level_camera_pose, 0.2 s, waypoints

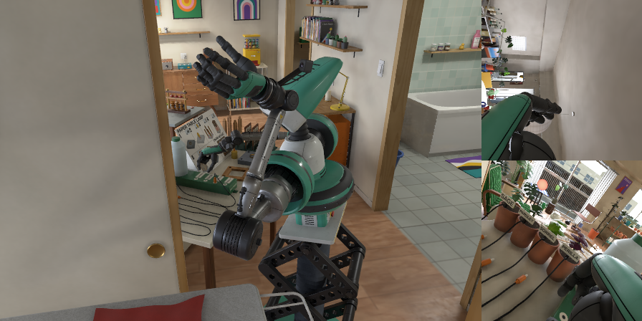R -198 758 1549, -32 94 -10, -95 -31 9, 17, tips 15 25 125, 15 69 125, 6 44 74, -10 40 66, -22 39 60. L -54 90 726, -71 -71 5, 17 -11 98, 96, tips 15 12 123, 21 -106 124, 4 -106 125, -13 -107 122, -28 -104 102. Base. Camera 891, -1 42 91, 100 3 0
R451690637468594490405469509017t500500500i500500500m500500500r500500500l500500500 L487523432429429505517489598096t500500500i500500500m500500500r500500500l500500500 B500500500

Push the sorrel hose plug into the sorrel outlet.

R446691636466594499406466496017t500501499
